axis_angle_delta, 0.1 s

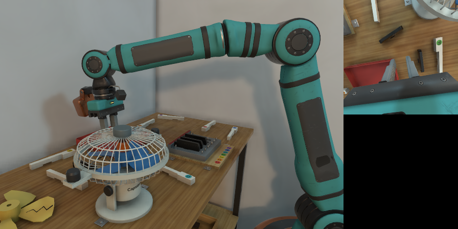R 748 198 105, -13 2 -99, 17 99 -1, 28. Camera 344 803 373, 30 -91 -27, -95 -32 2

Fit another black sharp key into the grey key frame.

position: 4.7 4.7 -1.5; rotation: 0.35 0.94 -0.01 1.8
